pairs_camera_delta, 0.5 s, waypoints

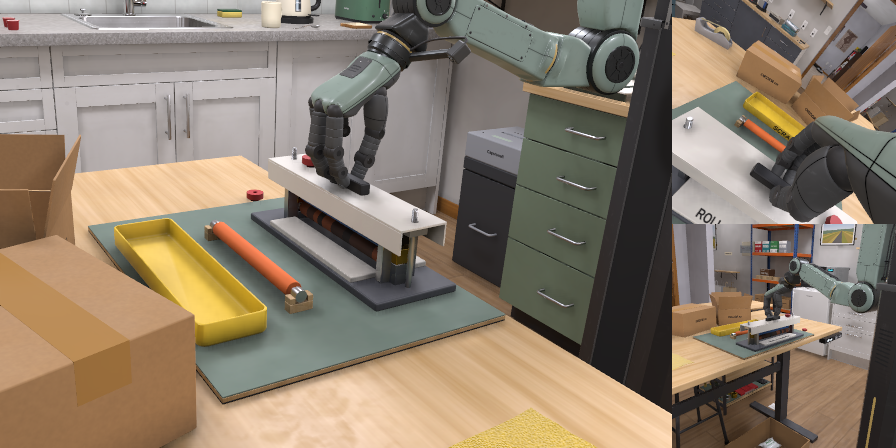R 16 -72 1001, -5 93 35, -85 15 -51, 10, tips 20 41 148, 31 70 150, 9 71 150, -13 50 69. Base. Camera 421, 5 -93 -36

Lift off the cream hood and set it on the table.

position x=+2 y=-32 z=-12 grip=-10 thumb thumb_x=+2 thumb_y=+24 thumb_z=-9 index index_x=-2 index_y=-13 index_z=-5 middle middle_x=-2 middle_y=-12 middle_z=-5 ring ring_x=-1 ring_y=+2 ring_z=-2 | base forward=+0 left=+0 turn_left=+0.0
